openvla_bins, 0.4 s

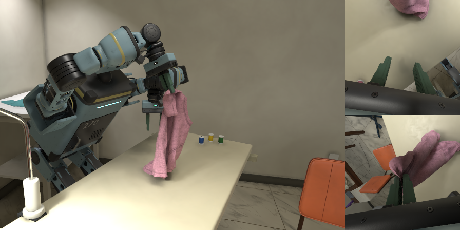R -8 -87 1013, 36 93 5, -80 28 53, 5. L -81 56 1260, -5 96 26, -99 -1 -14, 45. Base. Camera 1303, 5 -96 -27

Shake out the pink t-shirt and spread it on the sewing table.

128 124 128 127 128 127 0 128 128 128 128 128 128 103 128 128 128
